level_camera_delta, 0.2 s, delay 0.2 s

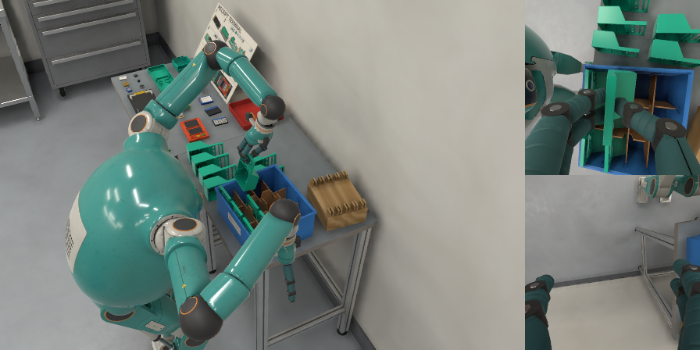R 52 1158 818, -1 100 0, -34 0 94, 126, tips 0 -75 146, 12 74 147, -12 74 147. L -40 1152 1265, -31 94 14, 84 20 51, 0, tips 0 8 145, 12 -8 147, -12 -8 147. Base. Camera 2201, 0 70 72, 100 0 0

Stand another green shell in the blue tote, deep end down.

L500524501501500500501t500495498i500504498m500504498 B500500500
